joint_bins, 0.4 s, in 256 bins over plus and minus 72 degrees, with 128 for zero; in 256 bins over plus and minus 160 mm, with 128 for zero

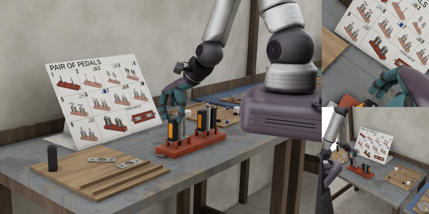R joints 37 29 29 142 28 -30 -27, 402 -53 919, 2 3 -100, 95 -31 1, 37, tips 15 20 124, 24 72 125, 6 72 125, -10 41 60, -22 41 54. Torso joints 736. Base. Camera -82 1117 1261, 40 -89 -24, -91 -41 1

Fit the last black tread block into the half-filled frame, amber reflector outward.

110 122 126 119 152 137 112 96 128 128 128 128 128 128 128 128 128 128 128 129 128 127 129 128 128 128 128
